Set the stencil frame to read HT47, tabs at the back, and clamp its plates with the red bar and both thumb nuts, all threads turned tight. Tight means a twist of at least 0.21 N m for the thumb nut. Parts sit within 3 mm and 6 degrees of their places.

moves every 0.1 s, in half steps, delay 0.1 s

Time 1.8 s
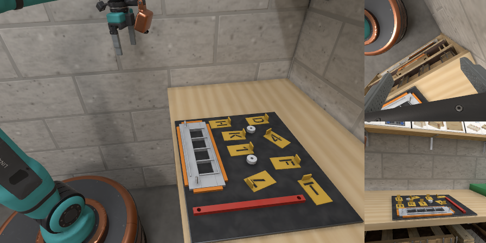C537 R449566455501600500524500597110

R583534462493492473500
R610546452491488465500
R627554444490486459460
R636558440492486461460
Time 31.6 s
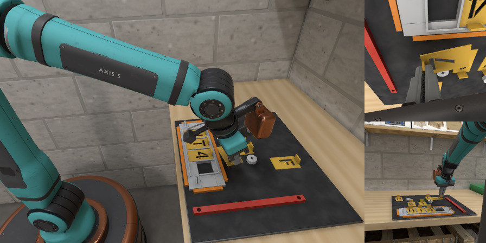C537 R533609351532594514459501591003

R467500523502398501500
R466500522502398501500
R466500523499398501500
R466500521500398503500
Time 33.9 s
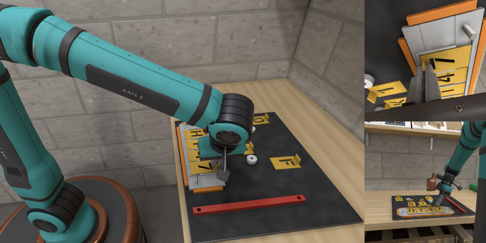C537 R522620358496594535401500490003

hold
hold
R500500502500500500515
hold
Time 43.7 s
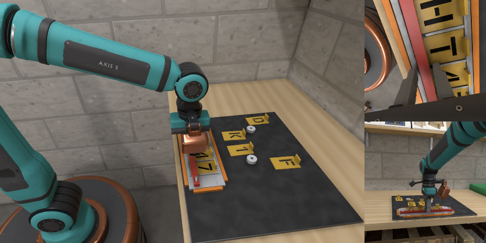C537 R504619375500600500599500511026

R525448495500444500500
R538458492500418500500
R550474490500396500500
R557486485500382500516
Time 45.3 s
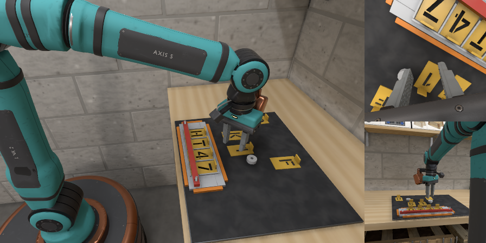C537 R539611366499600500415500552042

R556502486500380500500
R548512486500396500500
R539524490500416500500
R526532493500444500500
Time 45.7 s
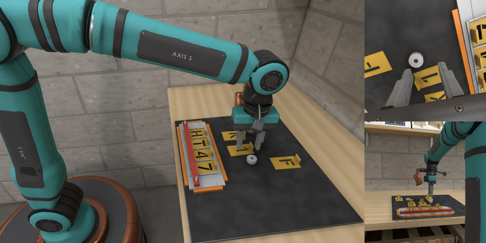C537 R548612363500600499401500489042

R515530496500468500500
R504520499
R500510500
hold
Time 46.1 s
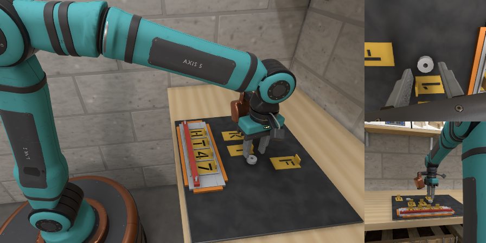C537 R550617362499600500405499469042

hold
R497498501
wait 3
R498498499
hold
hold
R498510499501486498500
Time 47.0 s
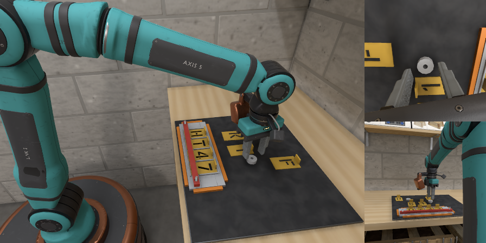C537 R550617362500600500405499470042

R497522501501474498500
R497534501501472498500
R497536501
R497528501
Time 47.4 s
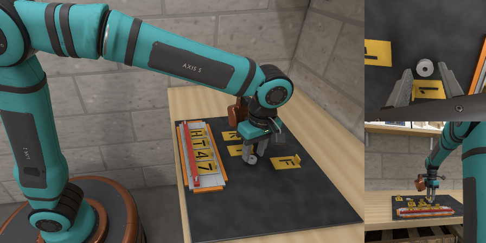C537 R550621362500600500409500459042

R497518501
hold
hold
hold
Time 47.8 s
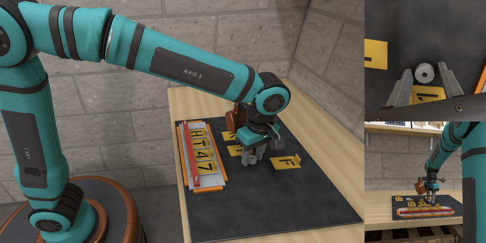C537 R550624362501600500410500457042

hold
R500498500500500500460
R500498500500500500460
R500498500500500500470
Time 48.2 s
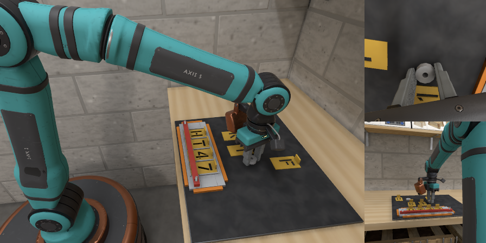C537 R550624362500600500410500457029

R497498501
R497494501
R497488501
R496474500
R492458498500498500500
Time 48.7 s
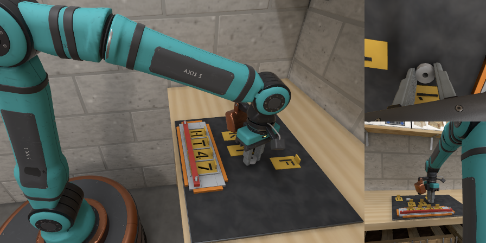C537 R550623362500600500410500457029

R477444492500490500500
R458436482500482500500
R432440471500470500500
R408454460500460500500
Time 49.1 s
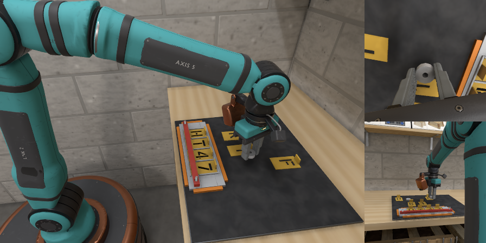C537 R545614360501600500414501450029

R389470452499452502500
R379484448499448502500
R376492447499446502500
R377496448499446501500
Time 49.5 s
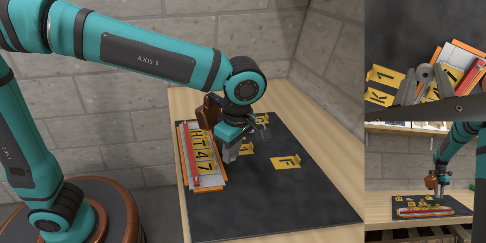C537 R526610352500600500431501427029

R388502452499452501500
R406510460498460501500
R432518472500470503500
R457522484499482503500
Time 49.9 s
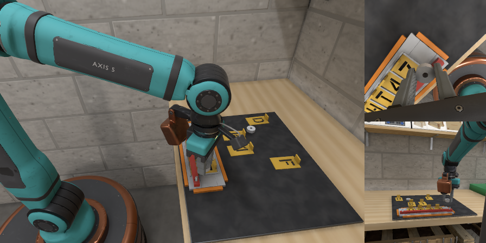C537 R510611344500600500451500413029

R477518492500490500500
hold
hold
hold
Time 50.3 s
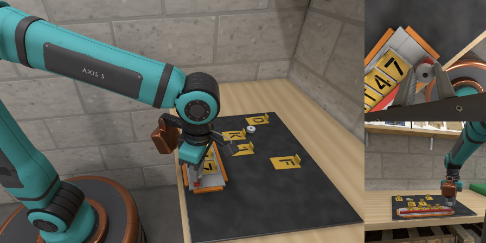C537 R507614343500600501455501411029

hold
R497502504498500501500
R497508504
R497512504
R499512503
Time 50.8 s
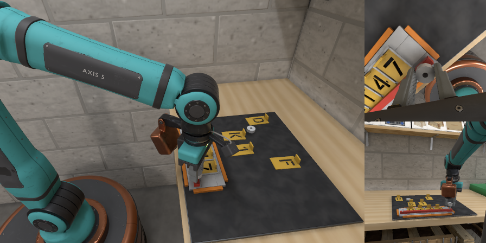C537 R507615343500600500455500411029

R499512503
R499512503
R499510503
R499506503
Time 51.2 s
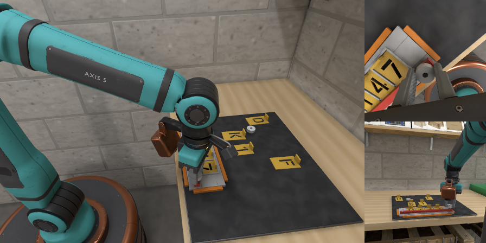C537 R507617343500600500455500411029

hold
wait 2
R498502501500516500500
R498502501500538500500
R498502501500576500500
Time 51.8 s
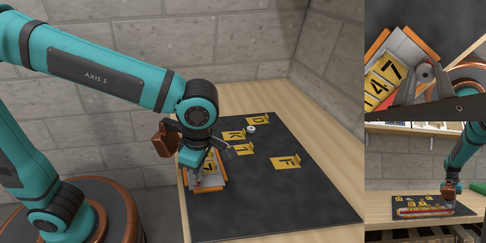C537 R507617343500600500449500414029

R498502501500608500500
R498502501500632500500
R499502501500642500500
R499502502500644500500
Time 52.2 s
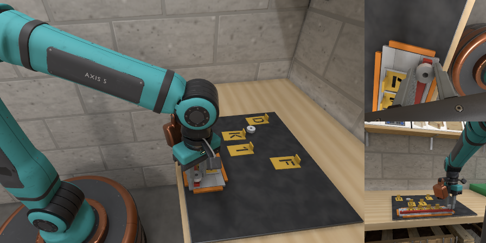C537 R507617343500600500407500463029

R499502502500644500500
R498502502498644500500
R498502502498644500500
R499502502498644500500
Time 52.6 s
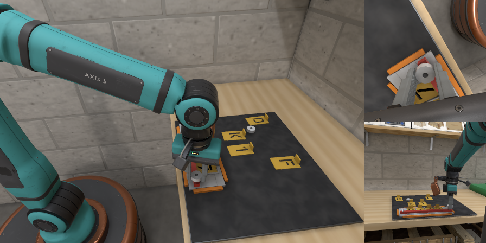C537 R507617343500600500410500543029

R499502503500644500500
R498502501500644500500
R499502502500644500500
R499502502500644500500
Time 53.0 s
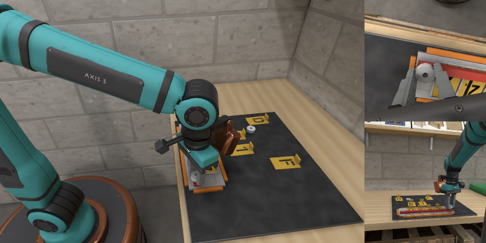C537 R507618343500600500469500595029

R499502502498644499500
R500502502498644500500
R498502502498644500500
R499502502498644501500
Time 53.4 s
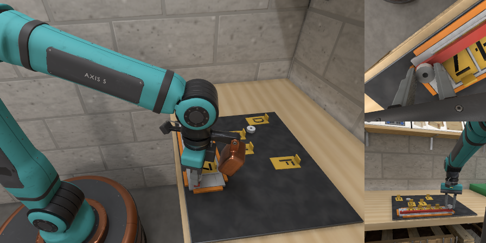C537 R507618343500600500548500588029

R499502503498644501500
R500502503498644501500
R499502502499646502500
R499502502499646502500
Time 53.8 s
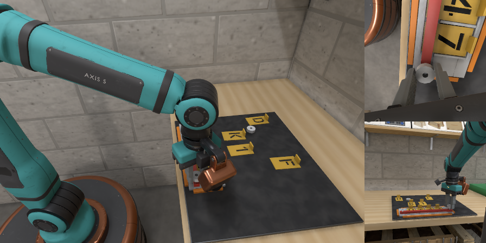C537 R507618343500600500597500525029

R499502502499644502500
R500502502498644502500
R500502502498644500500
R499502503500644500500
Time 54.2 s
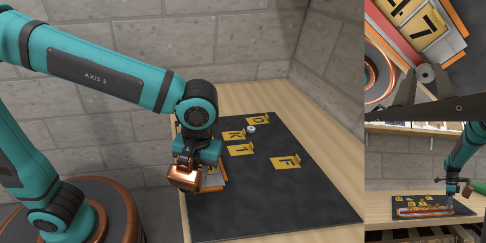C537 R507618343500600500585500447029

R498502501500644500500
R499502501500626500500
R499502502500598500500
R499502502500562500500
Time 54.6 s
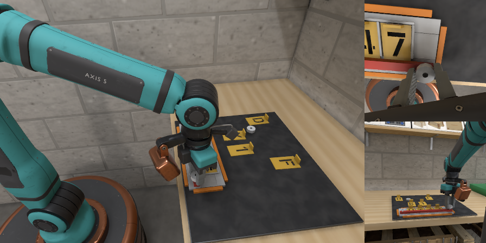C537 R507618343500600500533500406029

R499502502500532500500
hold
hold
R500502502500502500500
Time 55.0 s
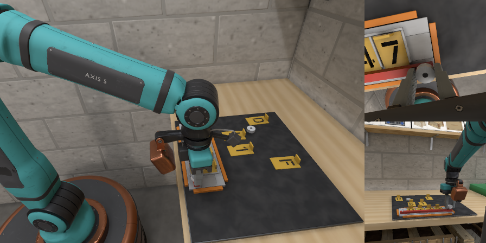C537 R507618343500600500514500401029

hold
hold
R498502502500500500510
R498502502500500500507
hold
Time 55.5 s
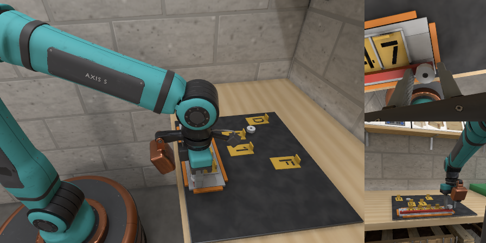C537 R507618343500600500514500401036

hold
R500498502500498500500
R500496502500490500500
R498496502500472500500
R498496502500434500500
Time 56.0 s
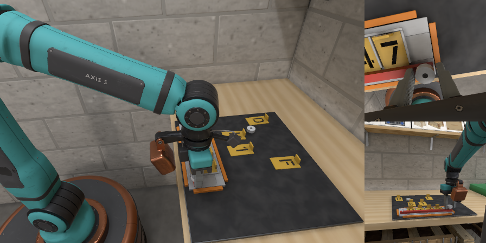C537 R507618343500600500516500401036

R498496502500398500500
R499498502500370500500
R499498502500360500500
R499498502500358500500
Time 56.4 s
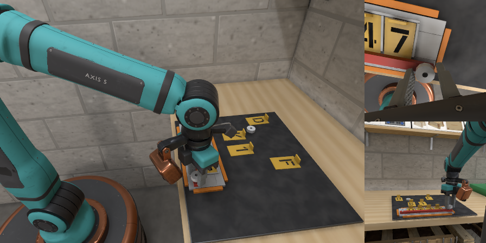C537 R507618343499600500566501425036

R499498501500358500500
R499498503500358500500
R499498503500358500500
R498498502500358498500
